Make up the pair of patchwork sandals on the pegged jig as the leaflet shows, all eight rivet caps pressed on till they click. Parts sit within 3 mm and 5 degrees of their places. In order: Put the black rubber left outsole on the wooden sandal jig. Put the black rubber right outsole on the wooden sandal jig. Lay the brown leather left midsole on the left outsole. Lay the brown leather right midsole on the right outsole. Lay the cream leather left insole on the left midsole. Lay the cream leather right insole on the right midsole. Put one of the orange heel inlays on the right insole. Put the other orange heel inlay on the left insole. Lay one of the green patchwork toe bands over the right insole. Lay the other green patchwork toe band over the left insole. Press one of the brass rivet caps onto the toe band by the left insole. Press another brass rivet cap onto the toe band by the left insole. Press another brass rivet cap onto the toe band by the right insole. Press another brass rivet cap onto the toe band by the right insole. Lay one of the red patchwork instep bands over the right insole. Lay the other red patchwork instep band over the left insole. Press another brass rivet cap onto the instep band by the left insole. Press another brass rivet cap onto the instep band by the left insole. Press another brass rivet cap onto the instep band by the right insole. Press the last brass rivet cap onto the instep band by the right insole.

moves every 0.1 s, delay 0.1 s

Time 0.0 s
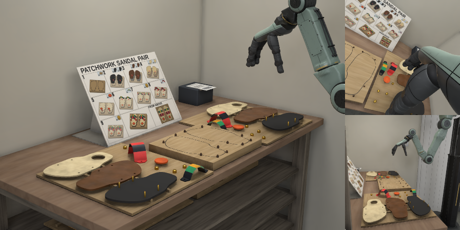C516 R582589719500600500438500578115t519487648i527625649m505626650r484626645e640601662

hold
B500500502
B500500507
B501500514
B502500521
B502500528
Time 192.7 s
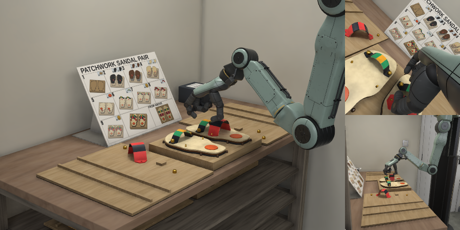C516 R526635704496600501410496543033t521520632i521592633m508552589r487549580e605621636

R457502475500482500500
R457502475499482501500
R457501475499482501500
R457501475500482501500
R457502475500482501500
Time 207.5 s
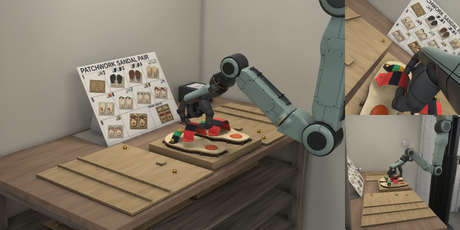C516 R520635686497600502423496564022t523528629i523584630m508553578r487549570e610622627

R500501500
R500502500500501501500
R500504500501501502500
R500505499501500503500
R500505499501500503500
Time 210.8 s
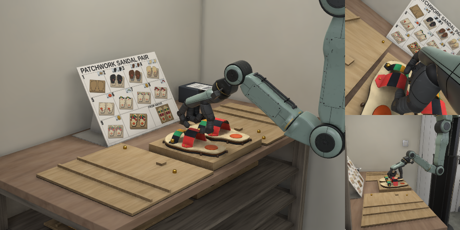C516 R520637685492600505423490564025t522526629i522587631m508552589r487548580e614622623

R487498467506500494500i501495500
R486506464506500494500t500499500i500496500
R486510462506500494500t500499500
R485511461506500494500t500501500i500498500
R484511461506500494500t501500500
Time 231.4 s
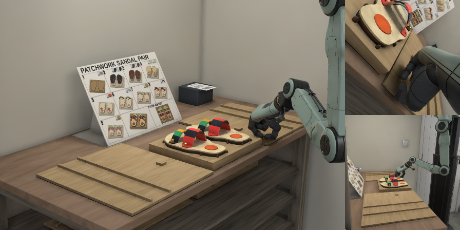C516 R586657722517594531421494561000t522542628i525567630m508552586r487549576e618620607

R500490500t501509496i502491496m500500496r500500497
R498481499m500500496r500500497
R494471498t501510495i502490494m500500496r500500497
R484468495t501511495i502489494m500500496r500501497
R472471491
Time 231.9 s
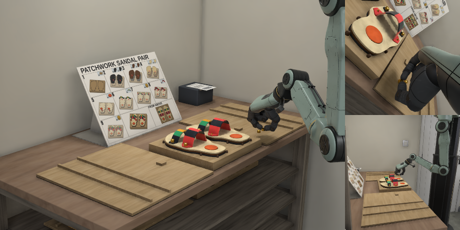C516 R584646722517594531421494561000t522542629i525567631m508552581r487549572e618621608

R463477487t501512494i502488494m500501497r500501497
R459483485499501500500
R456485484
R455485484t502512494m500501499r500502499
R454486484
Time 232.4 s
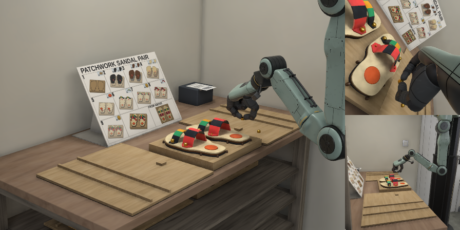C516 R562635714518594530422494562000t522542629i525567631m508553577r487550569e619621616

R454487484500500501500
R458492485
R464503487
R474515491
R486522495
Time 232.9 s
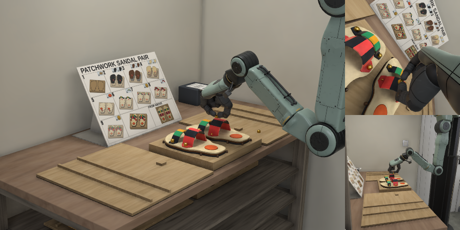C516 R539633707518594531422494563000t522542629i525567631m508554576r487552568e613622625

R495524498
R499521499
R500513500
R501506500
hold
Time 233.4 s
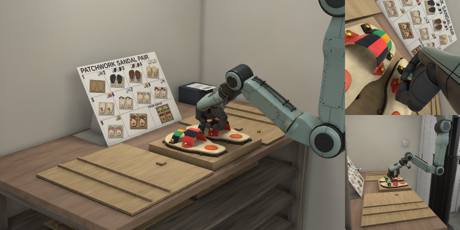C516 R537643706517594530422494563000t522542629i525567631m508554576r487552568e615622623

hold
hold
R500504500500501500500
R499509500
R499509500
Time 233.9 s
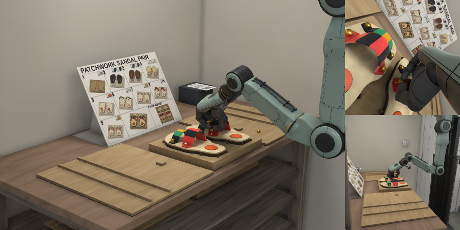C516 R537644706517594530423494563000t522542629i525567631m508554576r487552568e615622623

R500508500
R500509500
R500510500
R500510500
hold
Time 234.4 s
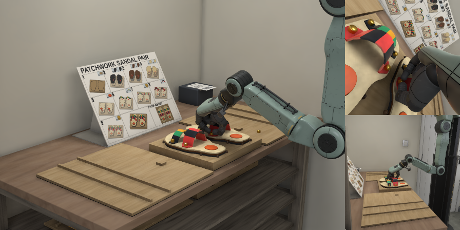C516 R537647706516594531423493563000t521541628i525567630m508554576r487552568e617622622

hold
hold
R500506500
R500503500
R500500500
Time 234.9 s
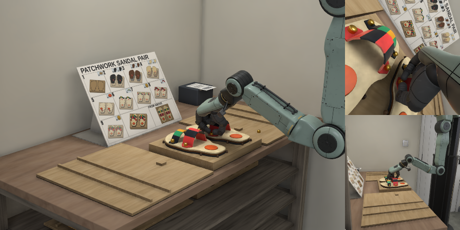C516 R537647706516594530423493563000t521541628i525566630m508554576r487552568e617622622

R500498500t502510496i502492496
Rt501503498i501497498
Rt500499500i500500499
R500499500i499501499
Rt500498500
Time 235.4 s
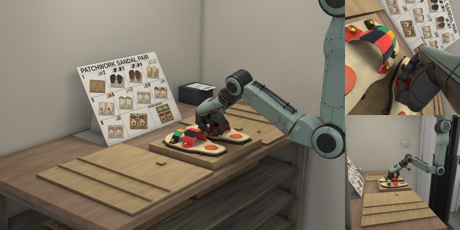C516 R537647706517594530423494563001t521541628i525567630m508554576r487552568e616622622

Ri500502500
Rt500496500i500504501m500500501r500500501
Rt500494500i499509500m500499506r500498505
Rt501495500i499508500m500498509r500499506
Rt501498500m500498509r500499506
R500499500i500503500m500500507r500499506
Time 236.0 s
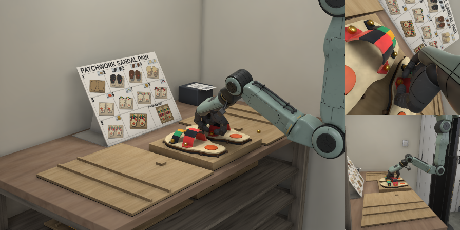C516 R537647706517594530423494563011t522534628i524576630m508552583r487550573e616622622

R500493500r500498505
R500486500i500501500
R502477501m500500501r500499502
R506471504499500500500
R516475512496500502500
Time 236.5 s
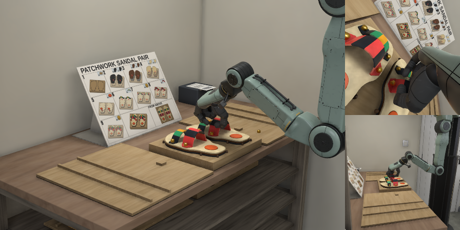C516 R537639706517594530423493563011t522535628i524578630m508553589r487548579e615622623

R527483521495500503500
R533494525494500503500
R534504525494500504500
R534508526494500504500
R534509526494501503500
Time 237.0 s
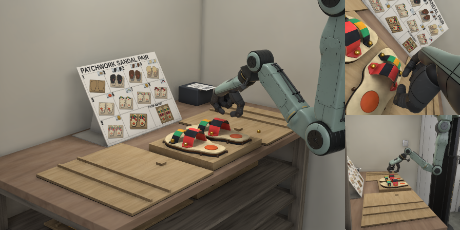C516 R553634717510597520423494563011t522535628i524578630m508553589r487548579e613622626

R535509527494501503500
R536510528494500504500
R538511529494500504500
R539511530493500504500
R536514527494500504500
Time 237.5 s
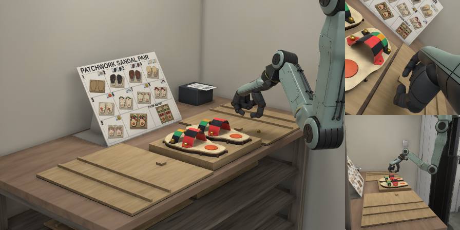C516 R574640732501600508423496564011t522535628i524578630m508553589r487548579e613621634

R526521520496500502500
R515525511497500501500
R506521505
R501515501
R500507499
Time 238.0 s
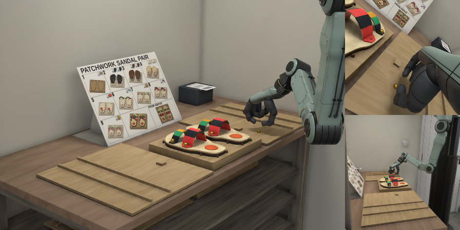C516 R584651739497600501423497564011t522535628i524578630m508553589r487548579e614620641

hold
R500500500
hold
R500502500
R500506500
R501510499
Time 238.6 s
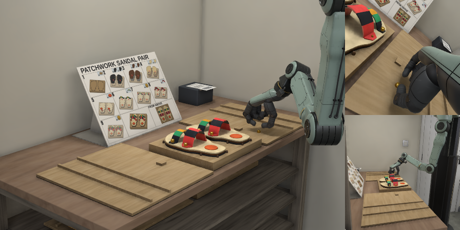C516 R584652739497600502423497564011t522535628i524578630m508553589r487548579e614620640

R501511499
R500510500
R500506500
hold
hold
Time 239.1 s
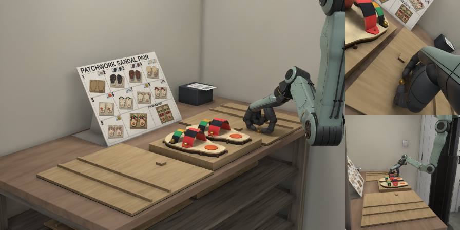C516 R584657739497600502423497564011t522535628i524578630m508553589r487548579e614621639

Rt500502500i500498500
Rt500505500i500495500
hold
Ri500495500
Ri501495500
hold
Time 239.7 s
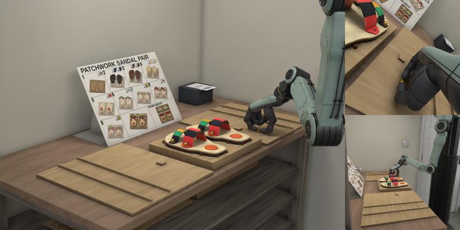C516 R584657739497600502423497564004t522540628i524572630m508553589r487548579e614621639

Rt500501500i501495500
Rt500503500i500495500
Rt500501500i499500500
Rt500503498i500498498r500500499
Rt501507496i501494496m500500497r500500497
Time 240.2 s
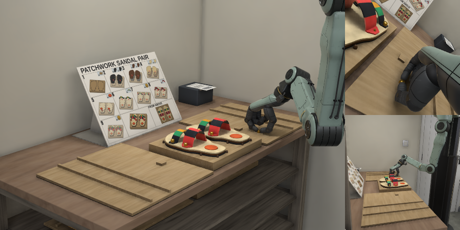C516 R584657739497600502423497564001t522540629i524568631m508553589r487548579e614621639

Rt501511495i502489494m500500496r500500496
R500498500t501507497i501492496
R500492500t501509497i502491496m500500496r500500496
R497486498t501510496i502490495m500500496
R489480494t501511495i502489494m500500496r500500497
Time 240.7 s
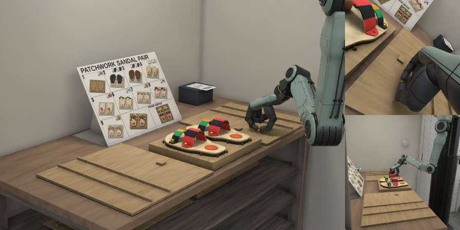C516 R584655739497600502423496564000t522542628i525567630m508553584r487548574e614621639

R479478489t502512495i502488494m500500496r500501497
R468482484
R460486480500500500500m500500496r500501497
R457487478
R459488479m500501497r500501498
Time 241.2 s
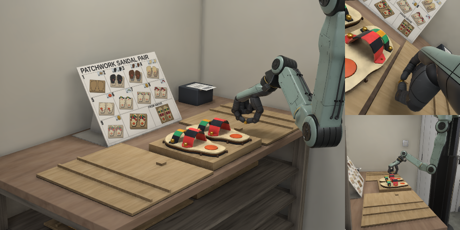C516 R568645731498600502423497564000t522542629i525567631m508553578r487549570e612621637

R464489482
R471493485
R482502491r499502499
R492508496
hold
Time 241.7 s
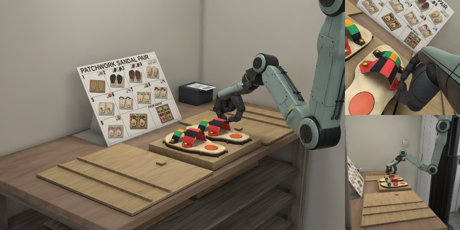C516 R552643724498600502423497564000t522542629i525567631m508554576r486551568e610621635

R500501500
hold
hold
R500504499
R501508499
R501509499
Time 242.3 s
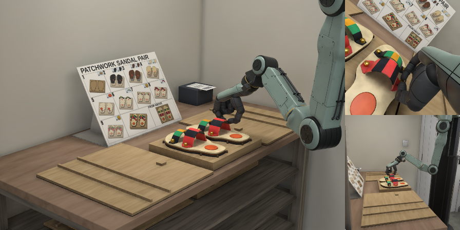C516 R552644724497600502423497564000t522542629i525567631m508554576r486552568e610621634

R500508500
R500509500
R500510500
hold
R500508499
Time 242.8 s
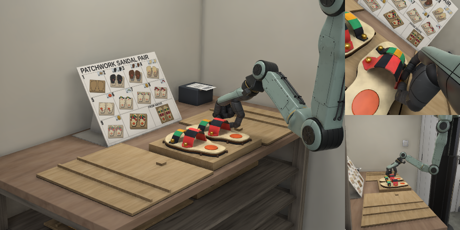C516 R552648724497600503423496564000t522541628i525567631m508554576r486552568e611621632

hold
hold
R500506499
R500503499
R500500499
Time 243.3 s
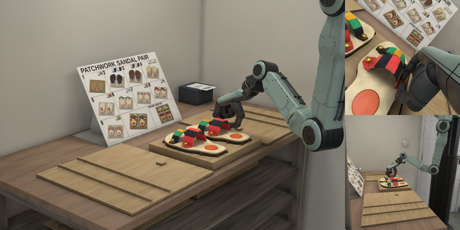C516 R552648724497600503423496564000t522541628i525567631m508554576r486552568e611621632

R500498499t501509496i502491495
Rt500503498i500497498
Rt500499500i500500499
Ri500501500
R500499500t500498500i500501500
Rt500498500i500502500
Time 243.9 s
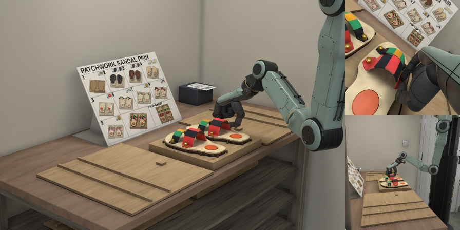C516 R552647723497600502423497564000t522541629i525568631m508554576r486552568e611621633

Rt500496500i499504500m500499502r500499502
Rt500493500i499508500m500499507r500498506
Rt500495500i499507500m500498509
Rt500498500m500499509r501499507
R500499500m499500507r501499506
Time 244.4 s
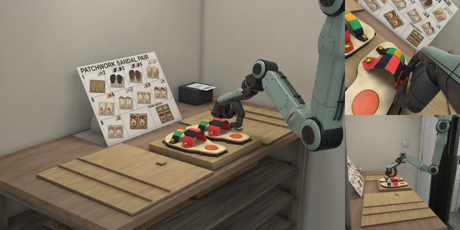C516 R552647723497600502423497564010t522535629i523576631m508552583r486550573e611621633

R500494500t500497500i499505499r501499505
R500488500t500493501i499508499r500499503
R500484500t500490502i499510500
R500481500t499489502i498510502m500500501
R500479500t496489508i497510508
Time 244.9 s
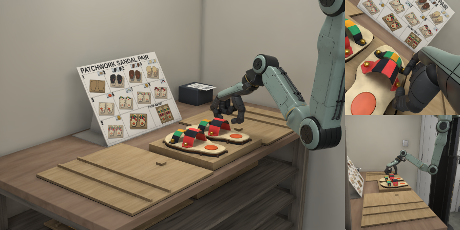C516 R552641723497600502423496564023t522527630i522586630m508552589r487549579e610621634

R501480500t496489513i497510513
R502479500t497494510i498506510
R503478500t498497506i500504506
R506477499499500499500t499500501
R509477499i500501501
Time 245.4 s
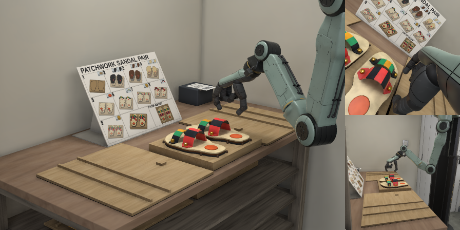C516 R553629723497600502423496564041t517515643i520598644m508552590r487548579e608620639

R515480499499500499500t502499500
R520482499498500498500
R518486499
R513492500
R506497500
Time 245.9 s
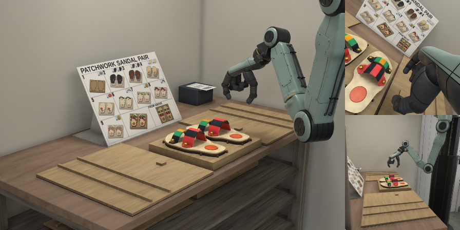C516 R562619723499600501423499564042t519514643i519598645m508552590r487548579e608619645

hold
R500500500
hold
hold
hold
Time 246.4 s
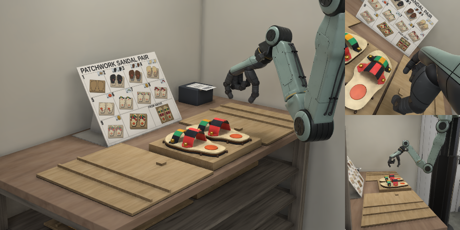C516 R563619723499600500423499564042t519514643i519598645m508552590r487549579e608619645

hold
hold
hold
hold
hold
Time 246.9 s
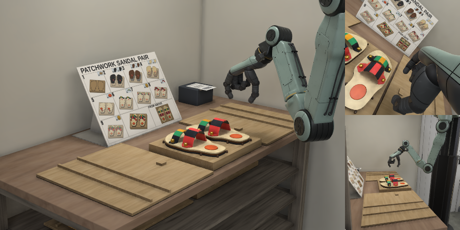C516 R563619722500600500423499564042t519514643i519598645m508552590r487549579e608619646

done
